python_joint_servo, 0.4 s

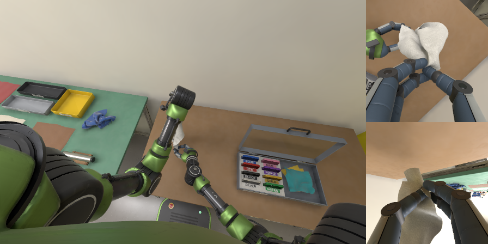R joints -50 -12 90 -68 -39 -37, 433 111 971, 47 67 -57, -84 54 -6, 0, tips 0 -5 147, 12 2 146, -12 6 148. L joints -20 12 117 -30 -99 -144, 523 119 1181, 0 0 -100, 87 49 0, 0, tips 0 1 144, 12 -8 146, -12 0 145. Torso joints 833. Base. Camera 101 13 1825, 52 10 -85, 19 -98 0
right.servo_j([-0.865, -0.206, 1.570, -1.179, -0.673, -0.645])
right.gripper.move(0.000)
right.move_thumb(0.000, -0.005, 0.147)
right.move_index(0.012, 0.002, 0.146)
right.move_middle(-0.012, 0.006, 0.148)
left.servo_j([-0.347, 0.210, 2.050, -0.517, -1.732, -2.513])
left.gripper.move(0.000)
left.move_thumb(0.000, 0.001, 0.144)
left.move_index(0.012, -0.008, 0.146)
left.move_middle(-0.012, 0.000, 0.145)
torso.move(0.833)
base.move(0.000, 0.000, 0.000)

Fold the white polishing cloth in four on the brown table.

right.servo_j([-0.871, -0.286, 1.751, -0.974, -0.711, -0.981])
right.move_thumb(0.000, 0.027, 0.125)
right.move_index(0.012, -0.020, 0.133)
right.move_middle(-0.012, -0.021, 0.133)
left.servo_j([-0.371, 0.224, 2.022, -0.488, -1.699, -2.539])
left.move_thumb(0.000, -0.023, 0.126)
left.move_index(0.012, 0.015, 0.134)
left.move_middle(-0.012, 0.018, 0.133)
